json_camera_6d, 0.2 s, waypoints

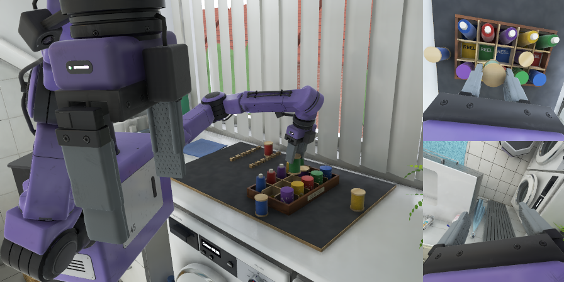R -57 40 285, 7 94 33, 32 -34 89, 94. L 283 53 1166, -7 85 52, 79 -27 55, 41. Base. Camera 622, -7 -94 -33
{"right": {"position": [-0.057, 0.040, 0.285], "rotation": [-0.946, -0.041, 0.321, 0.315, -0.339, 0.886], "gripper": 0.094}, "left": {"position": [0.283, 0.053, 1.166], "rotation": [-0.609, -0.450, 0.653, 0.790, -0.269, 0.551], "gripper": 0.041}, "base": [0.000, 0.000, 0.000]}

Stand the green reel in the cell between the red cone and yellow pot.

{"right": {"position": [-0.056, 0.040, 0.285], "rotation": [-0.946, -0.041, 0.321, 0.315, -0.338, 0.887], "gripper": 0.094}, "left": {"position": [0.253, 0.076, 1.183], "rotation": [-0.637, -0.449, 0.627, 0.765, -0.266, 0.587], "gripper": 0.032}, "base": [0.000, 0.000, 0.000]}
